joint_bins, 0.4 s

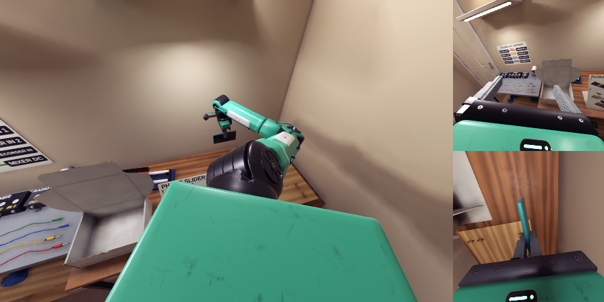R joints -44 54 56 92 -119 99 -57, 227 -779 271, -8 -4 -100, 49 -87 -1, 8. L joints 38 46 -2 142 -111 74 -4, 483 193 649, 72 -64 -27, -69 -61 -39, 110. Torso joints 907. Base. Head -78 45. Camera 70 -81 851, 15 -69 -71, -98 -21 0

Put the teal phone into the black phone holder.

153 152 92 141 140 132 178 11 128 128 128 128 128 128 128 255 128 128 128 128 128 128
